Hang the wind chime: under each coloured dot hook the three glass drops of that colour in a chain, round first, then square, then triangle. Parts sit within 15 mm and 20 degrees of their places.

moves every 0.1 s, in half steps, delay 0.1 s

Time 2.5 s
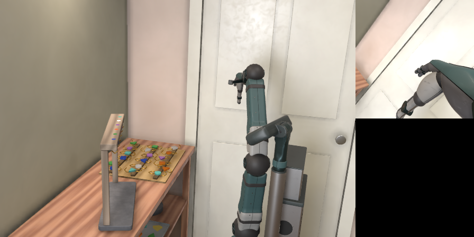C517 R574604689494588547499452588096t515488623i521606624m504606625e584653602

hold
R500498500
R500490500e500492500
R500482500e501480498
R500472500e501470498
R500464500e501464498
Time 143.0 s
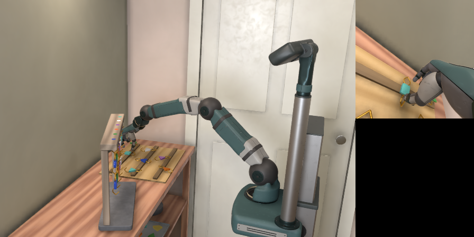C517 R444686720501600510413496549024t515520624i515575625m507543574e541614653

R497526497
R499524497500498500500
R499520497t500507500i500494500
R499514497500500500500t500503500i500497500
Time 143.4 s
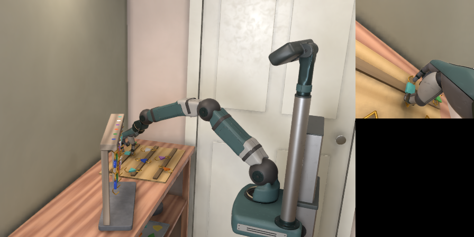C517 R444692719501600510413496548024t515520624i515575625m507543574e539615654

R500510500t501505499i501496499m500500499
Rt500505500i500494500m499501501
Rt500504500i500495500
R500500500
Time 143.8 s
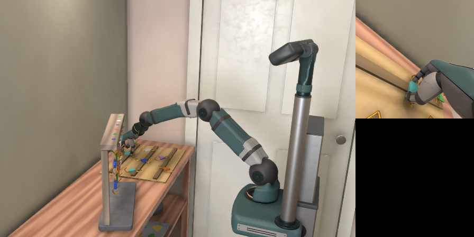C517 R444694719501600510413496548017t515525624i515570625m507543573e539616654

Rt500501499i500498499m500500499
Rt501502499i501498499m500500497
Rt501505499i501495499
R500498500m500500497
R501490498t500505500m500500497
R501478496
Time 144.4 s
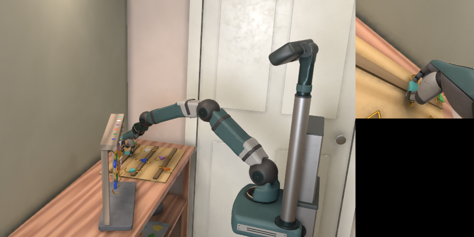C517 R444693719501600510413496548015t515526624i516568625m506544570e539616654

R505462487502500505500
R507452475503502510500
R514448450504502518500
R520454426506502525500
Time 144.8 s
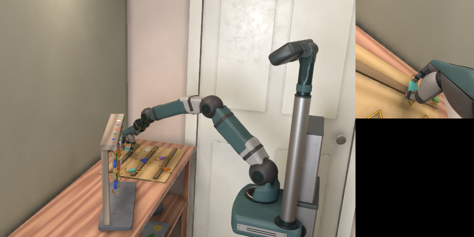C517 R444686715496599511413491549015t515526625i516568625m506544569e542611651

R529462400508502537500
R533470382508500543500
R535474372506496549500
R532474367505494551500
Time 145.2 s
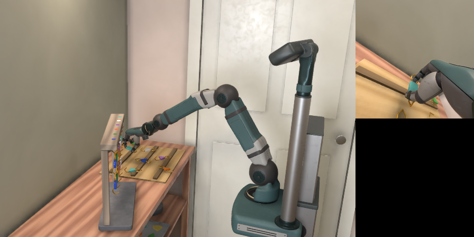C517 R450677691465592517421461547015t515526625i516568625m506544569e558593635

R530468368505490553500
R527462370505488553500
R529458370504484554500
R530458373502482554500
